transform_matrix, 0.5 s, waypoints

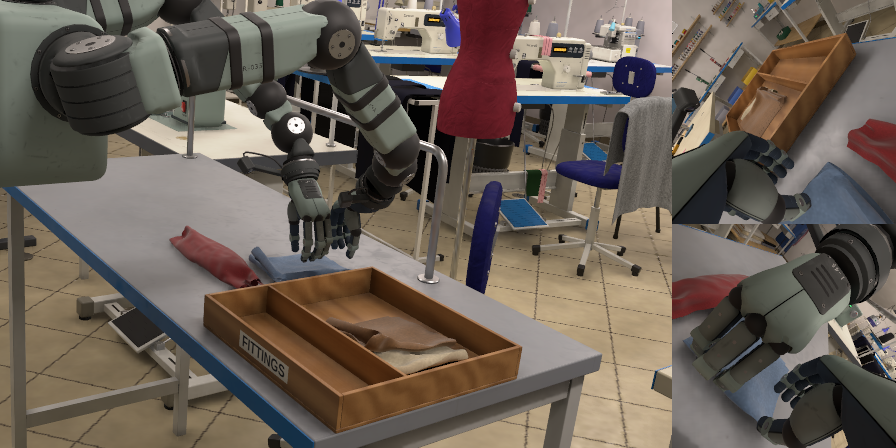R 552 -95 878, 1 4 -100, 10 99 4, 29, tips 13 19 104, 18 60 105, 3 60 105, -11 61 102. L 471 -86 879, 0 3 -100, 11 99 3, 29, tips 12 -18 105, 18 -60 106, 3 -60 105, -11 -61 102. Base. Camera -320 -1191 1354, 59 75 -30, 80 -59 9
right matrix: -0.995 0.096 0.011 0.552 0.097 0.995 0.038 -0.095 -0.007 0.039 -0.999 0.878; gripper: 0.029; thumb: 0.013 0.019 0.104; index: 0.018 0.060 0.105; middle: 0.003 0.060 0.105; ring: -0.011 0.061 0.102
left matrix: -0.994 0.109 -0.005 0.471 0.109 0.994 0.026 -0.086 0.007 0.025 -1.000 0.879; gripper: 0.029; thumb: 0.012 -0.018 0.105; index: 0.018 -0.060 0.106; middle: 0.003 -0.060 0.105; ring: -0.011 -0.061 0.102
base: 0.000 0.000 0.000

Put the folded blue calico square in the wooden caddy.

right matrix: -0.994 0.107 0.010 0.553 0.108 0.993 0.041 -0.097 -0.005 0.041 -0.999 0.834; thumb: 0.012 0.019 0.104; index: 0.017 0.060 0.105
left matrix: -0.992 0.126 -0.006 0.472 0.126 0.992 0.026 -0.086 0.010 0.025 -1.000 0.837; gripper: 0.030; thumb: 0.012 -0.019 0.105; index: 0.018 -0.059 0.105
